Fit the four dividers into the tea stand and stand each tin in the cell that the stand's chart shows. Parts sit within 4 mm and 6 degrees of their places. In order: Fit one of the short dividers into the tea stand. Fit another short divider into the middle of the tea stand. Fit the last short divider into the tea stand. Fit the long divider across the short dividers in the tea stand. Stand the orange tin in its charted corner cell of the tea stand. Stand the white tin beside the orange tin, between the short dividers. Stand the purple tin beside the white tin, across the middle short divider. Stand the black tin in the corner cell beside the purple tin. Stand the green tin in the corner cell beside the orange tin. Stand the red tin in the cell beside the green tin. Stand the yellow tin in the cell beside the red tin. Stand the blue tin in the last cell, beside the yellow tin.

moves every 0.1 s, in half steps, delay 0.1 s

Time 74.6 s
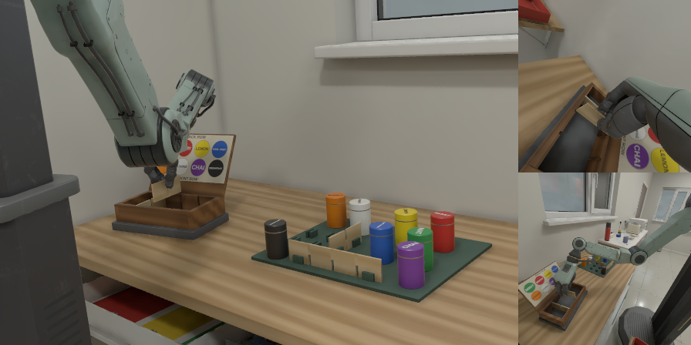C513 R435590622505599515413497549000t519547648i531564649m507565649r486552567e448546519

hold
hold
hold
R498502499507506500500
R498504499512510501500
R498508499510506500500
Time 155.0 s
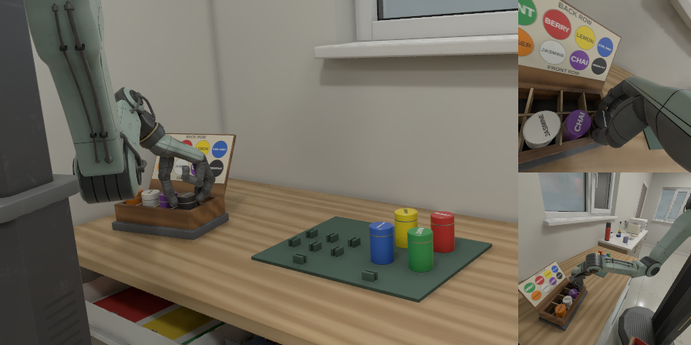C513 R449597606500600503591499540040t520523649i532582651m508582650r486552567e432556504

R500494500t500499500i500501500m500502500
R501478498t500496500i500505500m500506500r500500501
R506464495500498500500t500499500i499504499m500503499r500498503
R533458477500490500500t500497500i499507499m500505500r500498505
R560462458498482499500t500495500i499508500m500507500r500497507
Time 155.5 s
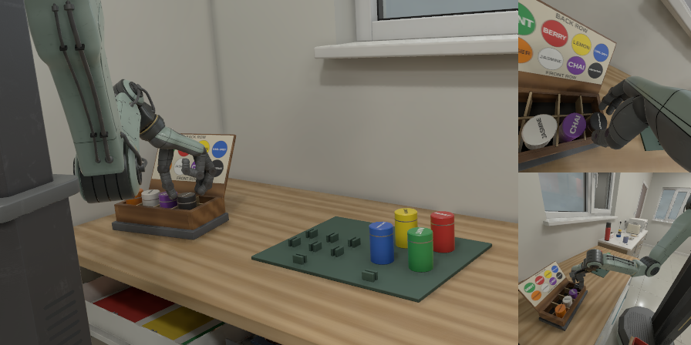C513 R451591605500600503591499542046t520521649i531587650m508587649r486551569e432556505

R578476444498478499500m500508501r500498507
R586492437500476500500t500497500i500504500r500499506
R588502436500476500500t500501500r500500504
R587502438498476499500t500501500r500500503
R587500438498476499500
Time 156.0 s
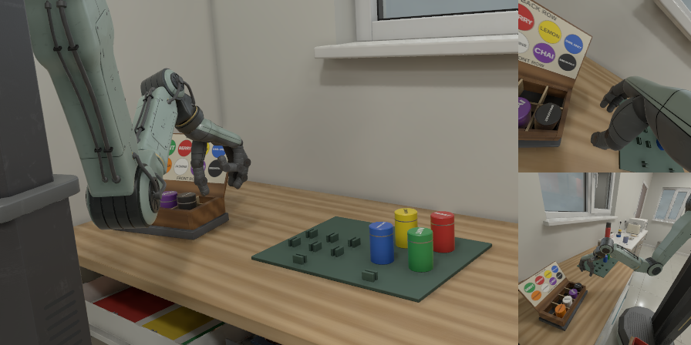C513 R473587589500600502579499561058t520517649i531594650m508595650r486548578e441563489

R587500438498476499500
R586502437498478499500
R587502435500478500500
R587500438500476500500
R587500438498476499500
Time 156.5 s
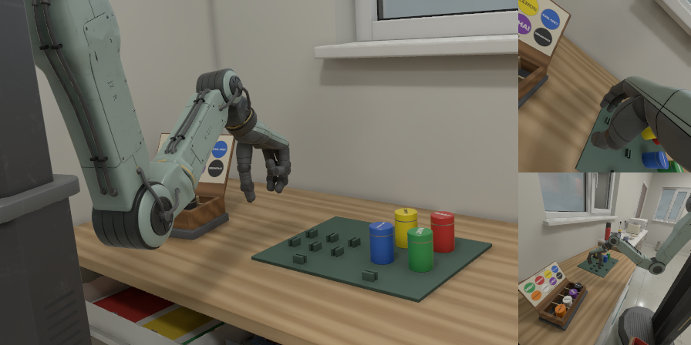C513 R497587572499600502563499577058t520517649i531594650m508595650r486548579e447567475

R587500438498476499500
R587502438498476499500
R588500436498476499500
R587500435498476499500
R586500437498476499500
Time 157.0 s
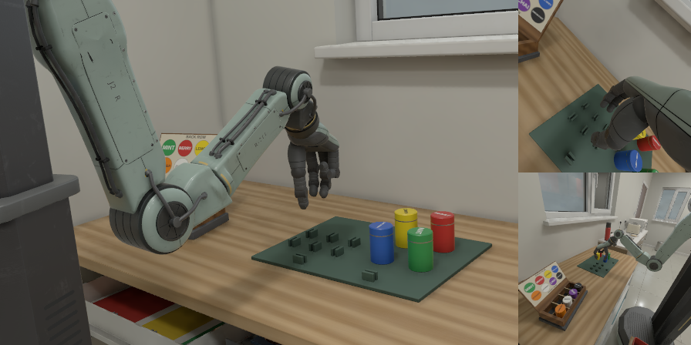C513 R521587554499600501543499590058t520517649i531594650m508595650r486548579e455567471

R587502438498476499500
R587500438498476499500
R587500438498478499500
R587498438498478499500
R584500438498476499500
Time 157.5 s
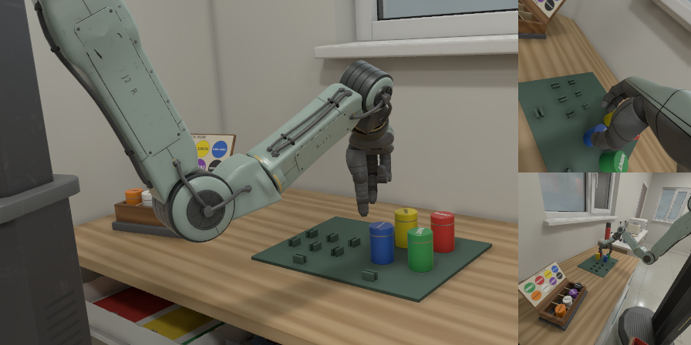C513 R545588537500600501521499598058t520517649i531594650m508595650r486548579e470563471

R578500444498478499500
R570504450498480499500
R552510464498486499500
R533516477500490500500
R515518486
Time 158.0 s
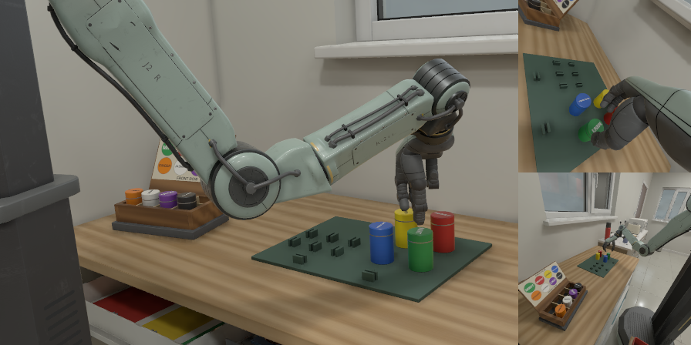C513 R564589524500600500503500600058t520517649i531594650m508595650r486548579e488555469

R505516496498500499500
R500510500
hold
hold
R500514500
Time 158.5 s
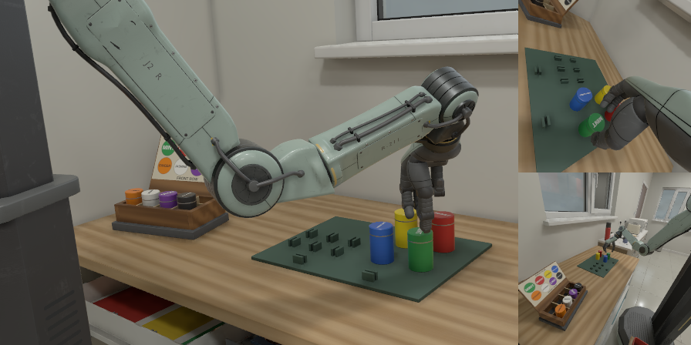C513 R565592522500600500502500600058t520517649i531594650m508595650r486548579e489554469

R500528500t500502500i500498500m500498500
R500532500t500505500i500495500m500495500
R500530500t500505500m500495500
R500524500t500505500i500495500m500495500
R498516499t500504500i500495500m500495500
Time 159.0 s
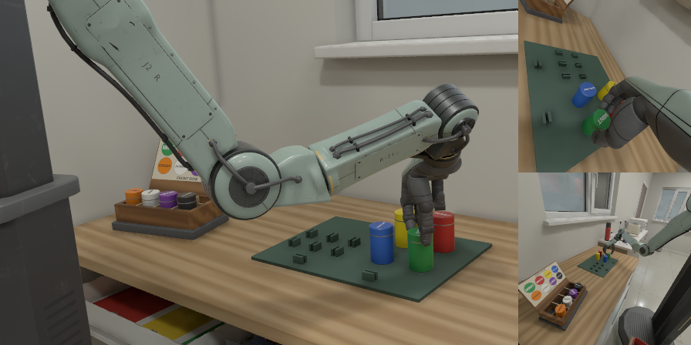C513 R565599522500600500502500600049t520522649i531590650m508590650r486548579e488555468

Rt500504500i500495500m500495500
Rt500504500i500495500m500494500
Rt500504500i500495500m500494500
Rt500499500i500499500m500498500
Rt500506499i500498499m500498499r500500499
R500490500t500513498i499496499m500496498r500500497
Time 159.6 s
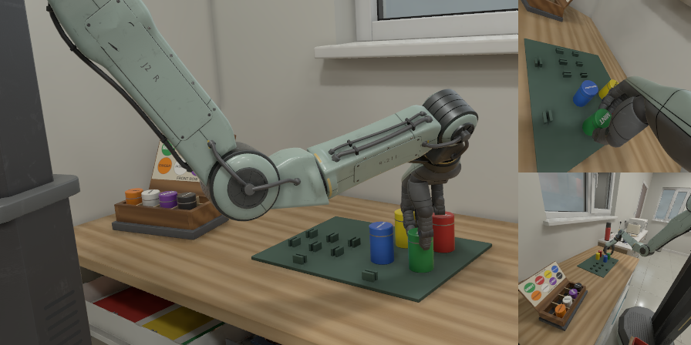C513 R565601522500600500502500600040t520524649i531584650m508583651r486548579e488555468

R500474500t501518496i499493498m500494497r500500496
R500450500t501516497
R499434502t501516497i499491499m499492498r500500497
R500438500t501515497r500500497
R500454500r500500497
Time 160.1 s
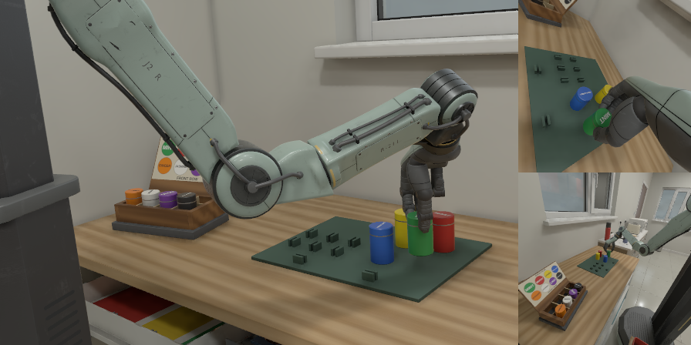C513 R565591522500600500502500600037t520527649i531584650m508584650r486548575e489554469

R500474500i499491498r500501497
Rr500501497
hold
Rr500501497
R499496502
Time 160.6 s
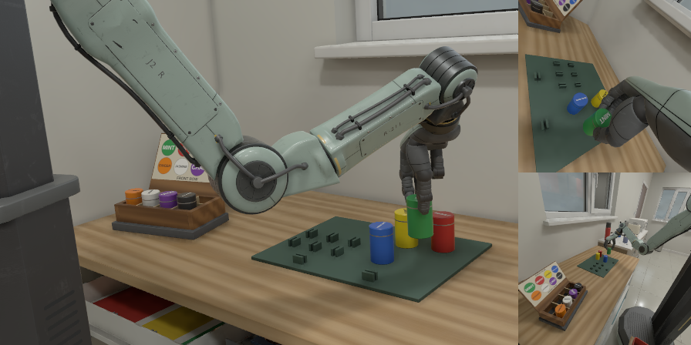C513 R565584522500600500502500600037t520527649i531584650m507583650r486549571e491553469

R496478505500498500500
R487462510500494500500r500502499
R461460531500492500500
R435468553500490500500
R418482566500490500500
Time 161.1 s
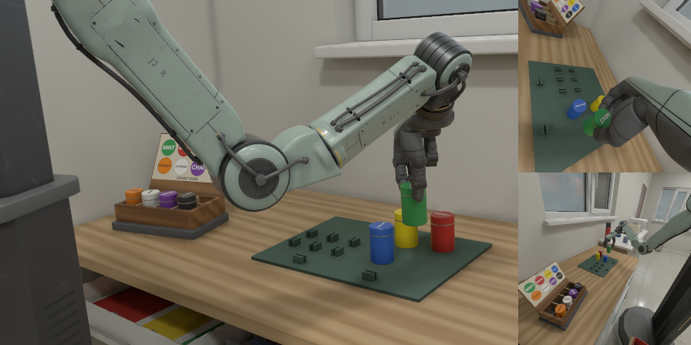C513 R561578526500600500499500600037t520527649i531584650m507583650r486552568e491553471

R412494569499490502500
R414500568500488503500
R414500568502488501500
R415498569502490501500
R415498569502490501500
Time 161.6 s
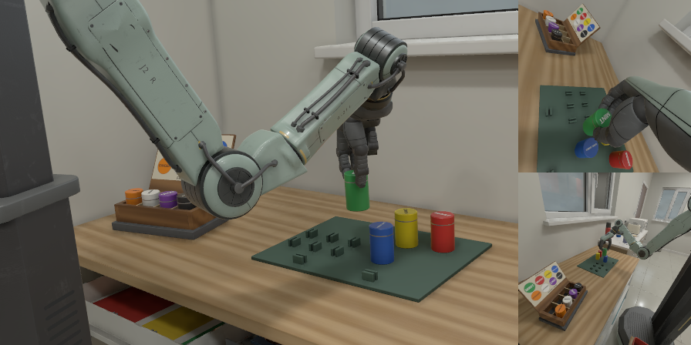C513 R538576544501600500488500599037t520527649i531584650m507583650r486552568e480557477

R412500569500488500500
R414500568500488500500
R415498569502490501500
R416498567502490501500
R414498568502490501500
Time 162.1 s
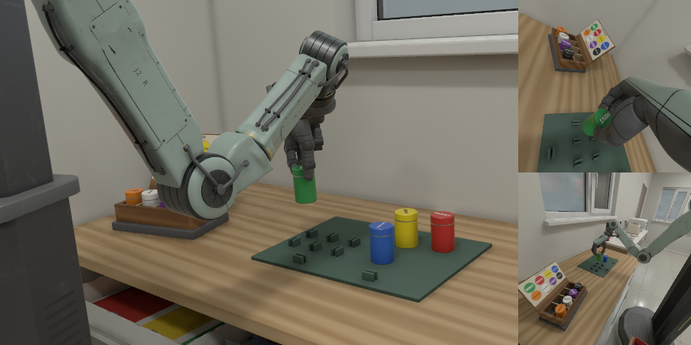C513 R514575564501600499478501598037t520527649i531584650m507583650r486552568e470559484

R414498568502490501500
R415498569502488501500
R415498569502488501500
R415498569502490501500
R414500568502490501500
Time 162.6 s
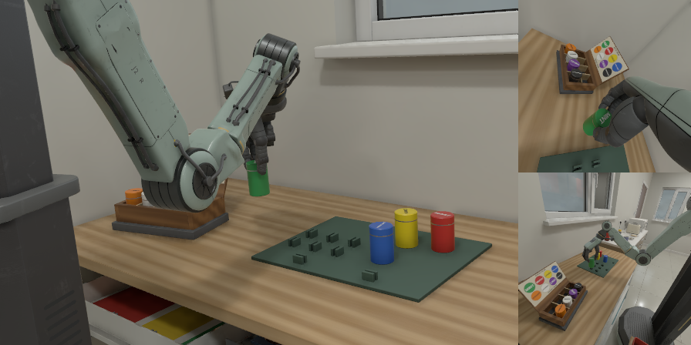C513 R490575583500600499468501595037t520527649i531584650m507583650r486552568e463558493

R414498568502488501500
R415498569502488501500
R416498567502490501500
R416498567502490501500
R415498569502490501500
